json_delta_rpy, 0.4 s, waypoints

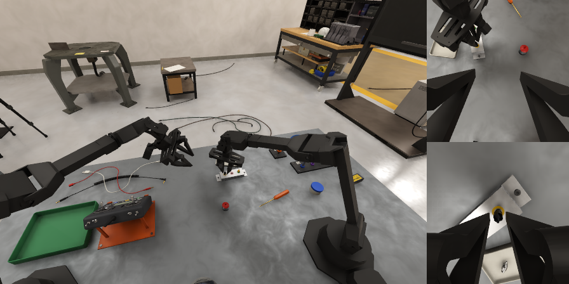R 426 -158 41, 0 -1 -100, 56 83 -1, 18. L 378 -3 198, -10 -60 -79, -98 18 -1, 50. Camera -77 -14 676, 74 -13 -66, -17 -99 0

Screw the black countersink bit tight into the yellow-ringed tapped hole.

{"right": {"position": {"x": 0.0, "y": 3.0, "z": 0.0}, "rotation": {"roll": 0.0, "pitch": 0.6, "yaw": 47.7}}, "left": {"position": {"x": 0.0, "y": 0.0, "z": -0.2}, "rotation": {"roll": 0.1, "pitch": 0.1, "yaw": 0.0}}}
